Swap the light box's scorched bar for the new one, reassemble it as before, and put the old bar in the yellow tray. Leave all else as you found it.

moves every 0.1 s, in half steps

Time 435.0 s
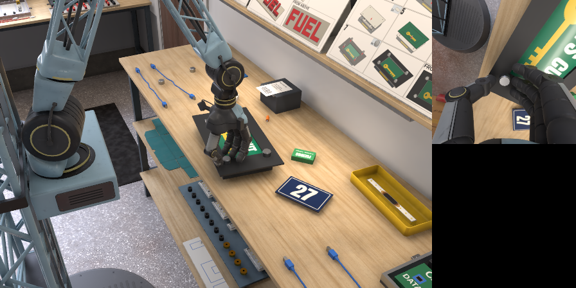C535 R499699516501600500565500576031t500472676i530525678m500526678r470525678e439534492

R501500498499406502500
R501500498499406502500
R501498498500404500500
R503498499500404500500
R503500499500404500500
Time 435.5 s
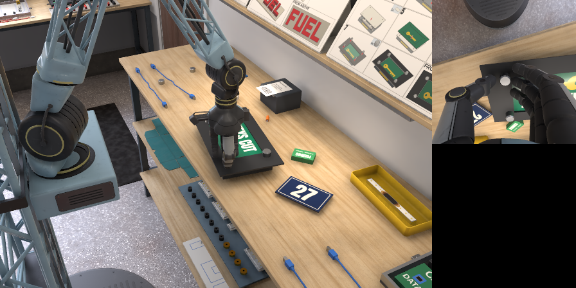C535 R500699516500600499480501598031t500472676i530526678m500526678r470525678e442534485

R502502501500404500500
R500500500500404500500
R502500501500404500500
R502500501500404500500
R500500500500404500500t500503500i500496500m500497500r500497500
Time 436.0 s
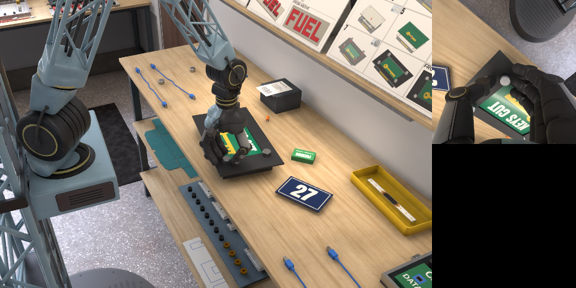C535 R500699516500600500415501552031t500472676i530526678m500526678r470525678e445536477

R500500500500402500500t500504500i500495500m500495500r500496500
R502500501500414500500t500504500i500495500
R502500501500452500500t500504500i500496500m500499500r500496500
R500500500500486500500t500504501i500497500m500500499r500496501
Rt500499500i500499499m500498499r500501500
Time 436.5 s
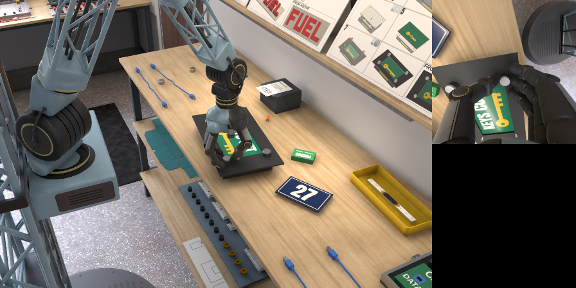C535 R500699516500600500400500495024t500477676i530519678m500525678r470520678e447538470

Rt500502499i500498499m500496499r500500499
R500500500500512500500t500506497i500497498m500494498r500498498
R500500500500550500500t500511496i500495498m500492498r500495498
R500500500500586500500
R500500500500598500500i500496499m500491498
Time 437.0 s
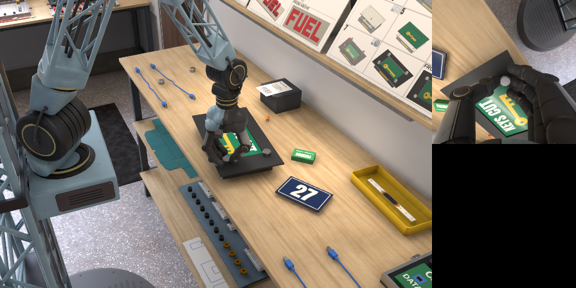C535 R500699516500600500408500539020t500481674i530515676m500524678r470516676e446536474

R498500499500596500500r500498500
R498500499500596500500i500498500m500490498r500498500
R498500499500596500500
R499500502500596500500t500507498m500489497
R499500502500596500500i500499500r500499500
